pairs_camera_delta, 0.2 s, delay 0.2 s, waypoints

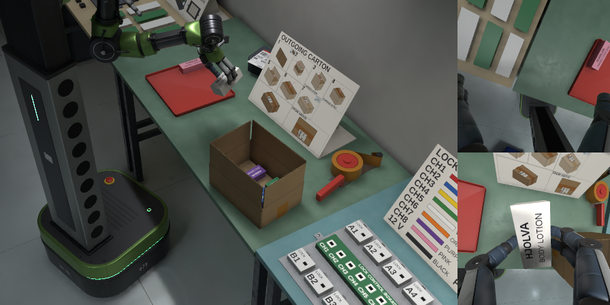R -15 -261 2092, 39 65 65, 68 27 -68, 44, tips 0 -30 145, 12 31 147, -12 31 147. L -435 -589 2512, 23 66 72, 75 35 -56, 126, tips 0 103 127, 12 -102 129, -12 -103 129. Base. Camera 1513, 1 -72 -69

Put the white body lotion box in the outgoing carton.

R: position x=+9 y=+24 z=-23 rotation rx=-14.8 ry=-12.8 rz=-25.1 grip=-15 thumb thumb_x=+0 thumb_y=+18 thumb_z=-5 index index_x=+0 index_y=-15 index_z=-3 middle middle_x=+0 middle_y=-15 middle_z=-3 | L: position x=+1 y=+0 z=+1 rotation rx=+0.5 ry=+0.3 rz=-0.2 thumb thumb_x=+0 thumb_y=+0 thumb_z=+0 index index_x=+0 index_y=+0 index_z=+0 middle middle_x=+0 middle_y=+0 middle_z=+0 | base forward=+0 left=+0 turn_left=+0.0
